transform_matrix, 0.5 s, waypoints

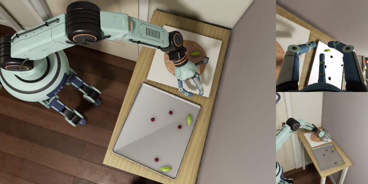R 626 321 84, 77 -22 -60, 5 -92 39, 38, tips 0 -27 147, 23 13 147, -24 14 146. Base. Camera 567 -29 1036, -15 20 -97, 82 58 0
matrix: 0.635 0.045 0.771 0.626 0.330 -0.919 -0.218 0.321 0.698 0.392 -0.598 0.084; gripper: 0.038; thumb: 0.000 -0.027 0.147; index: 0.023 0.013 0.147; middle: -0.024 0.014 0.146
base: 0.000 0.000 0.000

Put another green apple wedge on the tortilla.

matrix: 0.695 -0.320 0.644 0.674 0.076 -0.858 -0.508 0.230 0.715 0.402 -0.572 0.053; gripper: 0.039
